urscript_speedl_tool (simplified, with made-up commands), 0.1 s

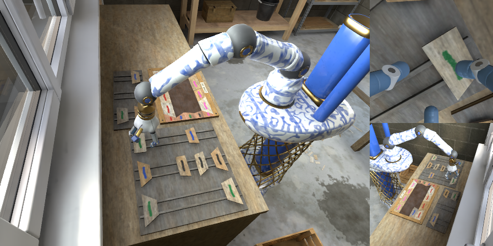R -85 728 529, -2 100 1, -66 -2 75, 62, tips 0 -36 147, 33 19 146, -37 21 146. Base. Camera 781, 7 76 65, 100 -10 0

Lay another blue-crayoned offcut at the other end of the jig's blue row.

speedl(in_tool([0.201, -0.123, 0.029, 0.01, -0.04, -1.30]), a=5)
rq_move(144)
set_thumb([0.000, 0.000, 0.000])
set_index([0.000, 0.000, 0.000])
set_middle([0.000, 0.000, 0.000])
set_base([0.000, 0.000, 0.00])
